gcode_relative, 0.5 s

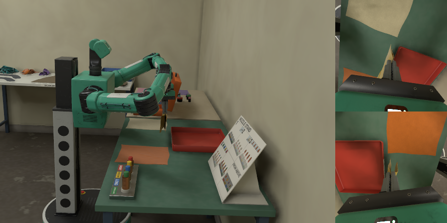R 476 -147 206, 5 -1 -100, -98 -18 -4, 2. L 476 66 207, 5 0 -100, 98 18 5, 2. Base. Camera 433 -2031 713, 3 97 -26, 100 -2 5

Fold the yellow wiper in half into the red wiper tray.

T1 G91 G1 X71.5 Y-9.2 Z0.0 A-0.1 B-1.8 C0.0 S1.6
T2 G91 G1 X72.2 Y-10.3 Z0.1 A0.0 B-1.9 C0.0 S0.0
